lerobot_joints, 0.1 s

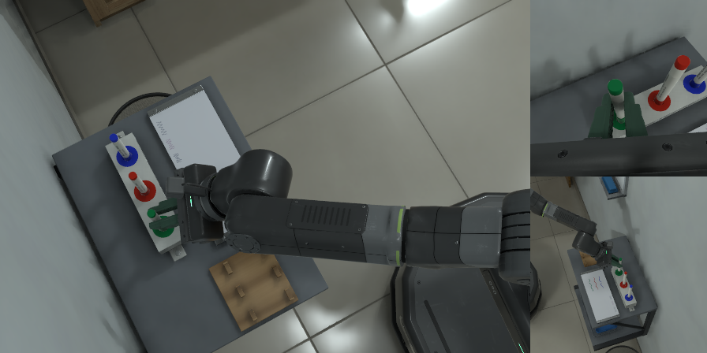R joints 29 43 63 23 29 150, 697 -381 117, 71 -18 -68, -25 -97 0, 11. Torso joints 293. Base. Camera 614 -147 1181, -9 -21 -97, -93 37 0
{"j1.pos": 29.5, "j2.pos": 43.0, "j3.pos": 63.1, "j4.pos": 22.7, "j5.pos": 29.5, "j6.pos": 149.7, "grip.pos": 10, "t1.pos": 293.1, "forward.pos": 0.0, "left.pos": 0.0, "turn_left.pos": 0.0}

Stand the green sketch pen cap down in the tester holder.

{"j1.pos": 29.6, "j2.pos": 43.5, "j3.pos": 63.7, "j4.pos": 23.6, "j5.pos": 28.5, "j6.pos": 148.6, "grip.pos": 0, "t1.pos": 293.1, "forward.pos": 0.0, "left.pos": 0.0, "turn_left.pos": 0.0}
